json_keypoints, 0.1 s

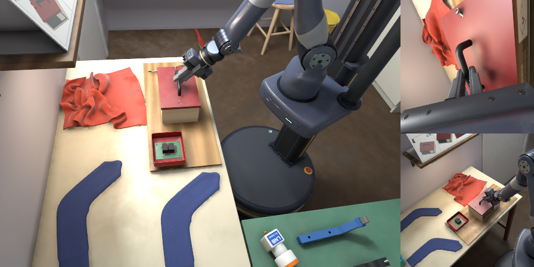R 453 -243 140, 64 -30 -71, -64 30 -71, 11. Base. Camera 857 418 843, -38 -47 -80, -83 55 8
{"arm": {"points": [376.1, -206.6, 225.1, 463.0, -247.3, 151.4, 443.1, -238.1, 129.3]}, "base": [0.0, 0.0, 0.000]}

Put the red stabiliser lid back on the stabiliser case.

{"arm": {"points": [375.5, -206.8, 220.2, 458.8, -246.0, 142.6, 446.0, -240.0, 128.4]}}
